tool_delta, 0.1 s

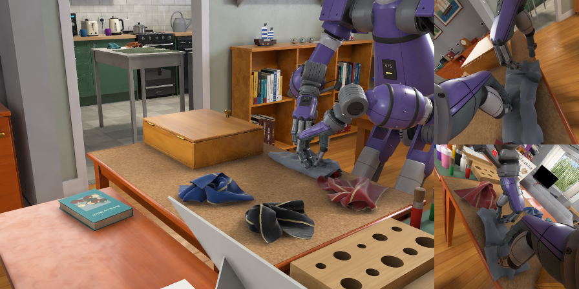R 277 393 1288, 1 100 1, -43 2 -90, 31, tips 15 24 124, 21 70 126, 4 70 125, -13 71 122. L 272 423 1172, 0 100 0, 81 0 -58, 0, tips 15 -41 123, 21 -53 125, 4 -55 125, -12 -51 122. Base. Camera 1239, 0 30 95, 100 1 0

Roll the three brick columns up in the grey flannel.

R499504499498499491501t500500500i500500500m500500500r500499500 L500501502500500500500t501501501i500499500m500499500r500501500 B500500500
